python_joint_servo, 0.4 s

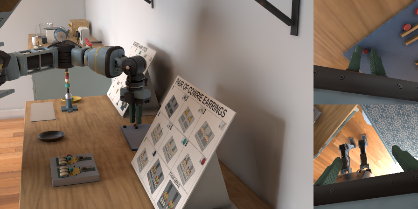R joints 149 52 -76 134 -50 102 -90, 289 -198 252, 0 0 -100, 0 -100 0, 110. L joints 127 74 -103 89 -88 85 -99, 490 518 32, 0 0 -100, 92 -39 0, 20. Torso joints 377. Base. Camera 983 -1059 530, -24 94 -26, 97 25 -2
right.servo_j([2.607, 0.901, -1.328, 2.347, -0.864, 1.775, -1.578])
right.gripper.move(0.110)
left.servo_j([2.218, 1.297, -1.794, 1.553, -1.529, 1.485, -1.726])
left.gripper.move(0.020)
torso.move(0.377)
base.move(0.000, 0.000, 0.000)

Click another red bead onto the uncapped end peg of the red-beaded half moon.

left.servo_j([2.201, 1.293, -1.798, 1.547, -1.532, 1.464, -1.728])
